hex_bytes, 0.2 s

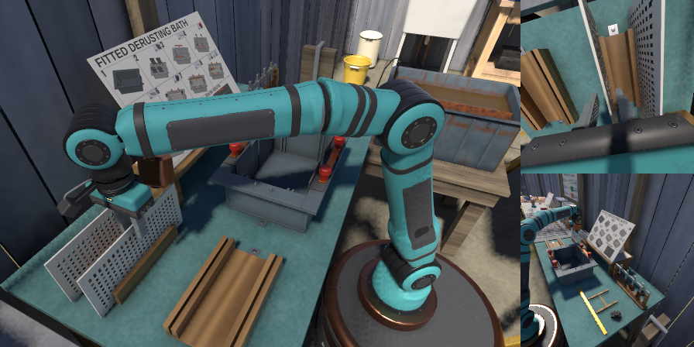R -257 510 426, 0 100 0, -91 0 41, 31. Base. Camera 639, 0 65 76, 100 0 0

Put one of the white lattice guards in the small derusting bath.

7FD800805800800800FFF800800800
